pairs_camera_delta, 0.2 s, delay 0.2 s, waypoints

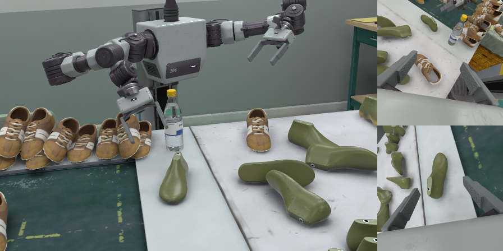R -126 20 1391, 39 84 -36, -91 41 -3, 104. L 269 -244 1629, -60 76 -25, -60 -23 77, 104. Camera 644, -4 -94 -35

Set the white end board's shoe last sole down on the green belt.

R: position x=+42 y=+9 z=-6 rotation rx=-1.5 ry=-0.1 rz=+1.0 | L: position x=+0 y=-1 z=+0 rotation rx=-0.1 ry=+0.0 rz=+0.0
